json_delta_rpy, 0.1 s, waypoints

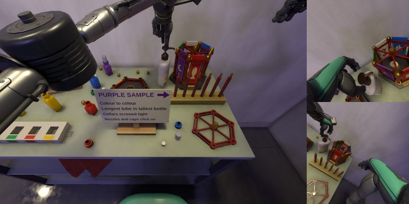R 482 -341 1174, 0 1 -100, 100 -1 0, 96, tips 15 -12 123, 21 106 124, 4 106 125, -13 107 122, -28 104 102. L 709 -55 1030, 1 -5 -100, -100 -2 -1, 52, tips 15 -13 124, 24 -80 126, 6 -80 125, -10 -41 66, -21 -39 59. Base. Head 0 40. Camera 147 0 1274, 66 0 -75, 0 -100 0

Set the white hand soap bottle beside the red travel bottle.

{"right": {"position": {"x": -0.5, "y": 0.1, "z": 0.5}, "rotation": {"roll": -0.3, "pitch": -0.1, "yaw": 0.5}}, "left": {"position": {"x": 0.3, "y": -0.1, "z": -18.5}, "rotation": {"roll": 0.2, "pitch": 0.2, "yaw": -0.2}, "thumb": {"thumb_x": 0.2, "thumb_y": -0.2, "thumb_z": 0.0}, "index": {"index_x": 0.0, "index_y": -0.5, "index_z": 0.0}, "middle": {"middle_x": 0.0, "middle_y": -0.2, "middle_z": -0.1}, "ring": {"ring_x": -0.1, "ring_y": 0.8, "ring_z": 0.8}, "little": {"little_x": -0.6, "little_y": 0.0, "little_z": 0.8}}, "base": {"forward": 0.3, "left": -0.5, "turn_left": 0.0}, "head": {"pan": -0.4, "tilt": -0.3}}
